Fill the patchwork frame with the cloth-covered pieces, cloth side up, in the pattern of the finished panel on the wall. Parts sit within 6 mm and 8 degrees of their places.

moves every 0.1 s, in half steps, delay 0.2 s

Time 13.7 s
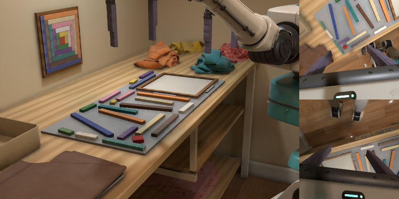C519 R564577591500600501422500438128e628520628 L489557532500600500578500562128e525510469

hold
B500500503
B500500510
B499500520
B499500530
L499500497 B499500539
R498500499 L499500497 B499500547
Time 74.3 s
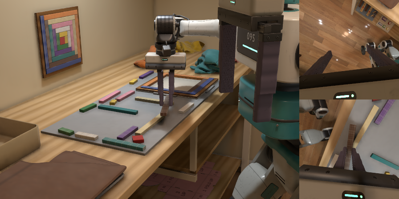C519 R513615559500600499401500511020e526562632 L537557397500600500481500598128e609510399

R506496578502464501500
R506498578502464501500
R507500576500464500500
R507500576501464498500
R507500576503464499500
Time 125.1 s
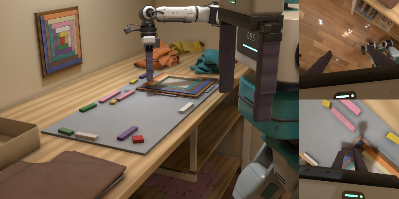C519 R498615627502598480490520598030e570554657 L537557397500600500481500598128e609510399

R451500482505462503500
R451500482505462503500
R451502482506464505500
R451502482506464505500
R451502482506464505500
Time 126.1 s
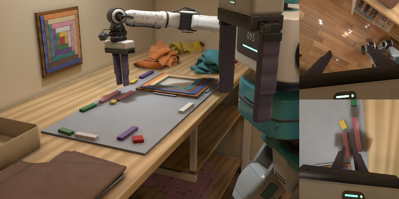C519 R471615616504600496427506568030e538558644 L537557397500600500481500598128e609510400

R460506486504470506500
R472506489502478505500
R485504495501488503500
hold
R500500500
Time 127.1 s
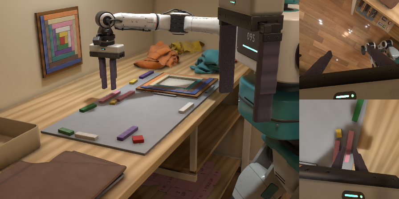C519 R459618612500600500409500542030e530558636 L537557397500600500481500598128e609510400

R500526500
R500512500
hold
hold
R500500500499502502484
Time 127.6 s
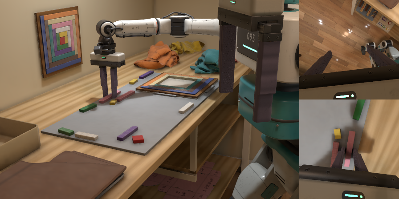C519 R459626612500600500409500543030e530561637 L537557397500600500481500598128e609510400

hold
R500500500500500500500
hold
hold
R500500500500500500491
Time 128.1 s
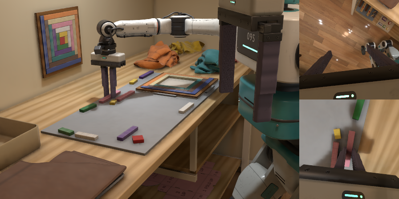C519 R459626612500600500410500543020e531561637 L537557397500600500481500598128e609510400

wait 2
R500480500
R504462502
R520460514
R541466530
R564474547
R581480559
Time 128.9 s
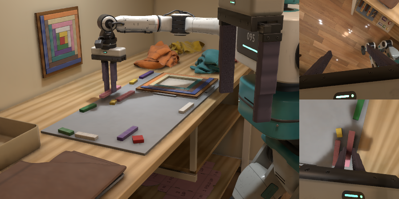C519 R461620613499600500410499543020e532559639 L537557396500600500481500598128e609510400

R589488565501502498500
R589494565
R590498563
R589500565
R589502565498502499500
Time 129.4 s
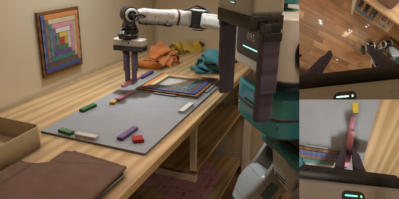C519 R483615629499600500410499544020e554557653 L537557397500600500481500598128e609510400

R589504565
R590508563e595488509
R586510562e594494501
R571510552501502498500
R552510539501502498500
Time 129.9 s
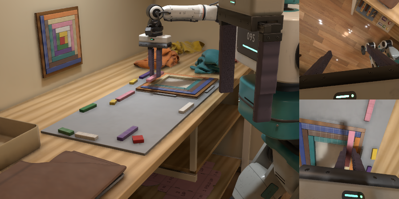C519 R507616647499600500411499545020e582553659 L537557397500600500481500598128e609510400

R528506520
hold
hold
hold
R501516503506500496500
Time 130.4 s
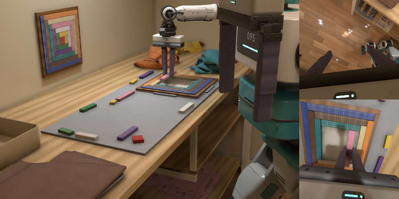C519 R519618656500600500411500545020e595551658 L537557397500600500481500598128e609510400

R503530503511500494500
R499522497509500495500
R496508494
R498510495494500504500
R499518497489500506510
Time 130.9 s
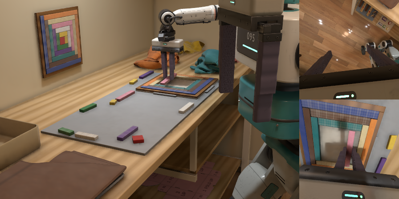C519 R519622656503600505411500545020e592551658 L537557397500600500481500598128e609510400

R500514500491500505500
R499506502
hold
R501502503
hold
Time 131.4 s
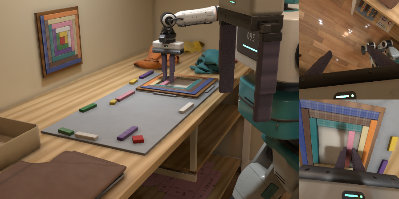C519 R519625655500600500411500545025e594551658 L537557397500600500481500598128e609510400

hold
hold
hold
R500498500504500506500
R500496500509500515500
R501496498510500518500
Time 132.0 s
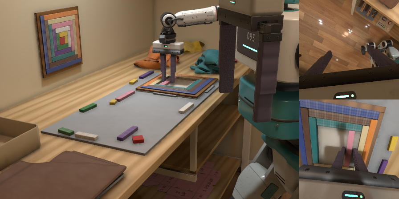C519 R519625656499600500411499545030e594551658 L537557397500600500481500598128e609510400

R501496498508500517500
R497496501508500517500
R497496501508500517500
R499498502510500518500
R497498503508500517500e534506489
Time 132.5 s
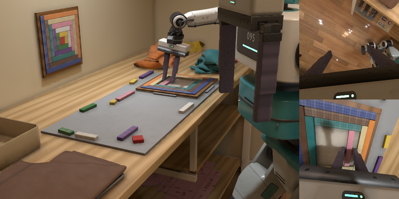C519 R519624656483598509413481545030e604550656 L537557397500600500481500598128e609510400

R483498508504500511500
R474500512
R474500512
R482500510
hold
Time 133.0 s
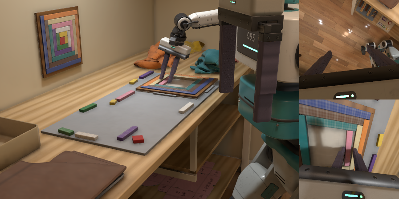C519 R515623658474596513415471543030e608551654 L537557397500600500481500598128e609510400

hold
hold
R503498499
R509494495
R514480493
R509468491
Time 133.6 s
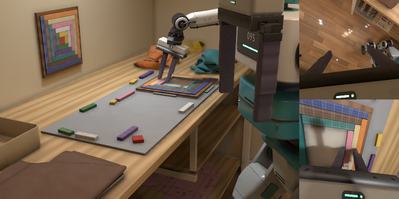C519 R514623658474596513415471543030e606551655 L537557397500600500481500598128e609510400

R486470478499500497500
R465478462497500492500
R444486444494500489500e409514522
R431488431492502488500
R424492426492502488500
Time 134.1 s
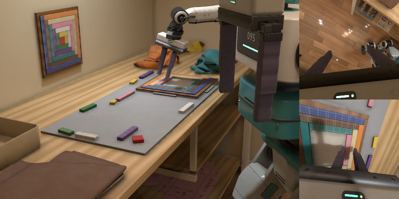C519 R512617653476596512414473544030e603550656 L537557397500600500481500598128e609510400

R425496424493502486500
R425500424493502486500
R425504424492502488500
R425508424494500489500
R428510427494500489500
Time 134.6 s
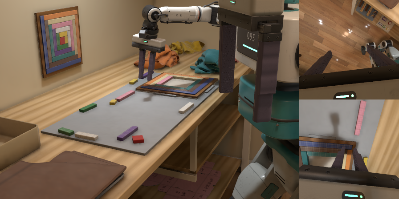C519 R492615633489599506412488547030e569554657 L537557397500600500481500598128e609510400

R440512439495502491500
R456510456496502494500
R477506478
R492502494
hold
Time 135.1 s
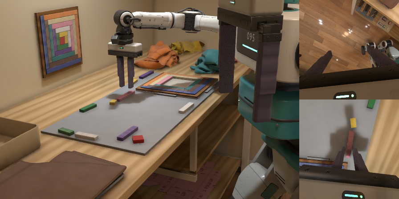C519 R475617615500600500412500548030e542559647 L537557397500600500481500598128e609510400

hold
hold
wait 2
R501500503
hold
hold
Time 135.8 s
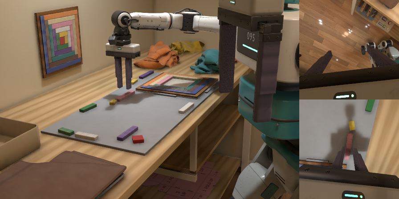C519 R474618614500600500412500548030e542559646 L537557397500600500481500598128e609510400

hold
R502522496
R503542495498500499500
R502540496
R500526500
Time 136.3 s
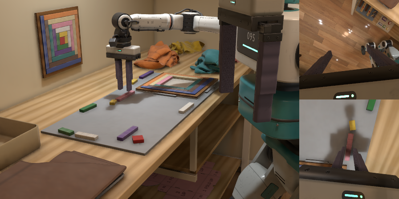C519 R474621614500600500412500548030e542559646 L537557397500600500481500598128e609510400

R500512500
R500504500
hold
R500500500500500500484
hold
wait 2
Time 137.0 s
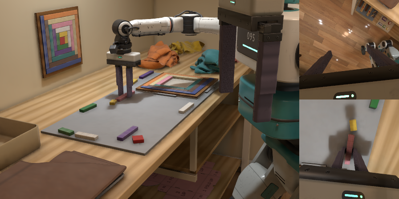C519 R474626614500600500412500548030e542561646 L537557397500600500481500598128e609510400

hold
hold
R500500500500500500491
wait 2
R500480500
R502462501
R514464508500508500500
R527474519500518500500
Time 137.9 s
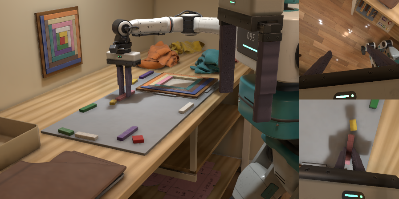C519 R474624614500600500412500548020e542561646 L537557397500600500481500598128e609510400

R538478528500528500500
R546480534500534500500
R550486536501536498500
R550494536501536498500
R549496538501534498500
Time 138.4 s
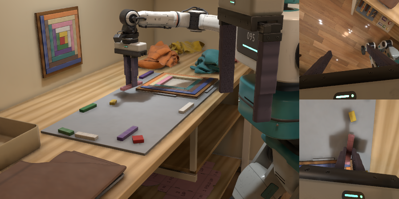C519 R482616620499600500424500565020e551558651 L537557397500600500481500598128e609510400

R549496538498534499500
R550496536498536499500
R550498536501536498500
R550498536501536498500
R550500536500534500500e558494509
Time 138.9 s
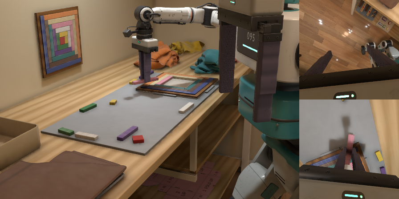C519 R496615630500600499450500587020e566555657 L537557397500600500481500598128e609510400

R550500536500534500500e561496506
R550500536501536498500e556496504
R549502538501536498500
R549502538500534500500
R550502536500534500500
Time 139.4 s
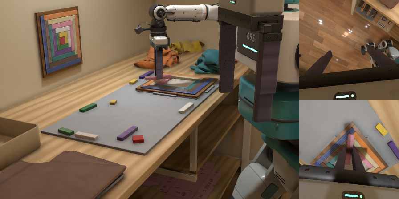C519 R510615640500600500482500598020e583553659 L537557397500600500481500598128e609510400

R550504536501536498500
R550504536501536498500
R550504536500534500500e553498489
R549506538500534500500e554498487
R547508537500534500500e543498487
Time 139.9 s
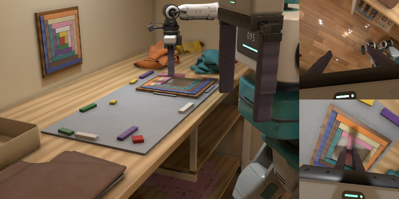C519 R524616650500600500516500599020e598550657 L537557397500600500481500598128e609510400

R539508529501530498500
R530506520501522498500
R515504511
R503500503500502500500
R500500500
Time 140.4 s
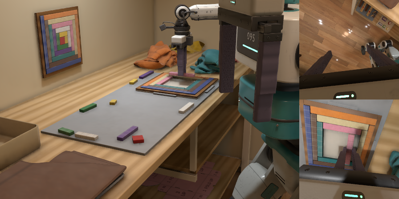C519 R535618659500600500544500590020e610549654 L537557397500600500481500598128e609510400

R500500500
R500502500
R500514500496500494500
R500526500492502488500
R496522500496500489500
R492510503501500498500
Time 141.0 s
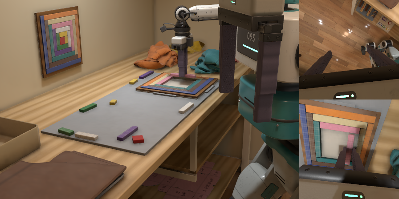C519 R536620659504600498545500589020e609549654 L537557397500600500481500598128e609510400

R495510502505500509500
R497516501507500514510
R499514502504500511500
R500508500
R500504500
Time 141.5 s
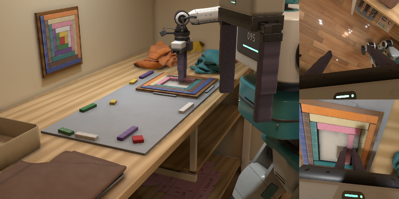C519 R535624659501600500545500589020e608549654 L537557397500600500481500598128e609510400

hold
hold
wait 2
R500498500508500497500
R500496500515500491500
R500496500518500490500
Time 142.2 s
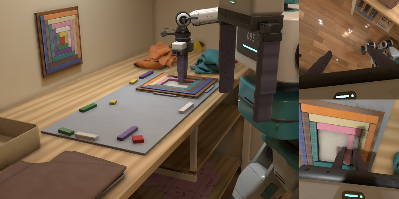C519 R535625659500600500545500589030e610549654 L537557397500600500481500598128e609510400

R500498500518500490500
R500498500517500492500
R502496501517500492500e478500505
R501496503518500490500
R502496505515500491500
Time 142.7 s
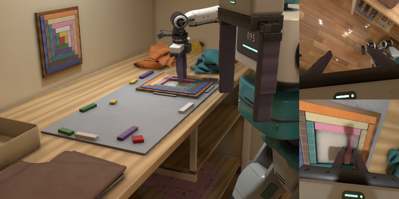C519 R535624659507599515545483588030e604547655 L537557397500600500481500598128e609510400

R509498515509500495500
R514500526
R513500524
R510500518
hold
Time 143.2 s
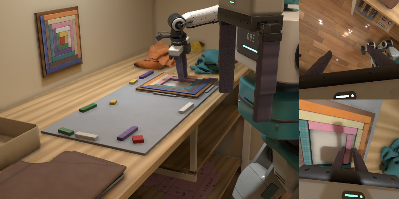C519 R537623663513596526543471585030e601546656 L537557397500600500481500598128e609510400

hold
hold
R497498497
R495494491
R494480489
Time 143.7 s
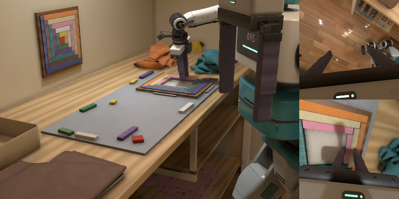C519 R538623665513596525543472586030e603546655 L537557397500600500481500598128e609510400

R493468490500498500500e499508502
R487474499500490500500
R481486509497482501500
R475490517495474502500
R468490523495466502500
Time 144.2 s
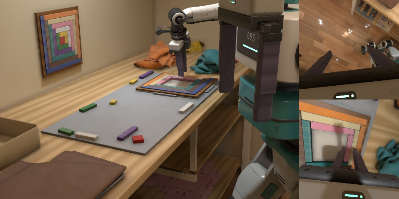C519 R535618663511596526539472588030e602547656 L537557397500600500481500598128e609510400

R465492524495464502500
R467494524493464501500
R467494524493464501500
R466496522493464501500
R466498522493462501500
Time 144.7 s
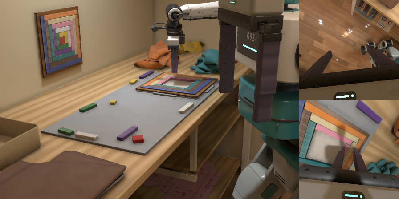C519 R526615669502598522509478597030e600547656 L537557397500600500481500598128e609510400

R467498524493462501500e485512504
R467498524494464499500
R466498522495464497500
R466500522495464497500
R467502524494464499500
